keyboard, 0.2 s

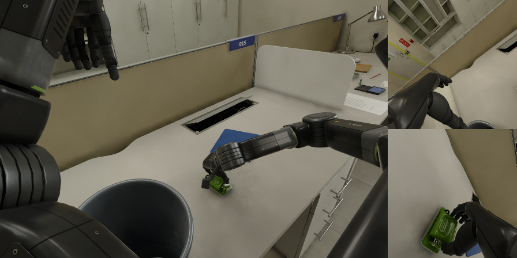R 54 587 609, 28 93 25, -66 0 75, 65, tips 15 7 124, 21 86 125, 4 87 126, -12 82 122, -27 84 109. L -182 106 415, 0 100 0, 64 0 -77, 96, tips 15 12 123, 21 -106 124, 4 -106 125, -13 -107 122, -28 -104 102. Camera 633, -3 52 85, 100 6 0

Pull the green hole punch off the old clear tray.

R> x18 thumb 2 21 -5 index -1 -11 -1 middle 0 -6 0
